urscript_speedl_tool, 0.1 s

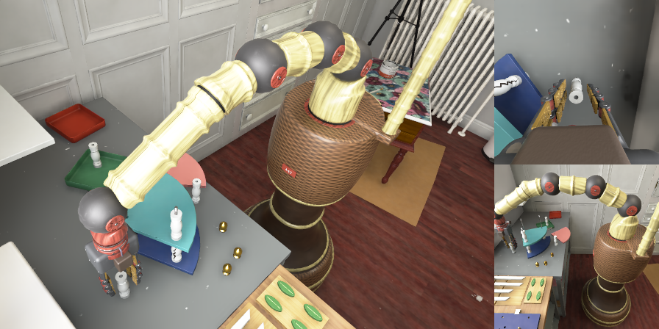R -187 797 375, 0 100 0, -70 0 -72, 46. Base. Camera 1628, 10 70 71, 99 -14 0

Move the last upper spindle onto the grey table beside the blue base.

speedl(in_tool([0.000, 0.000, 0.000, 0.00, 0.00, 0.00]), a=5)
rq_move(167)
set_base([0.000, 0.000, 0.00])
